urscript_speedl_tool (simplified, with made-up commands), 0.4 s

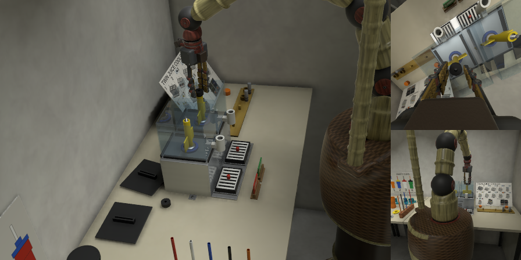R -74 864 1471, 1 100 -1, -69 0 -73, 43. Base. Camera 1164, -6 58 81, 100 10 0

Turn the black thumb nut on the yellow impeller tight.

speedl(in_tool([0.000, 0.000, 0.000, 0.00, 0.00, -0.04]), a=5)
rq_move(203)
set_base([0.000, 0.000, 0.000])
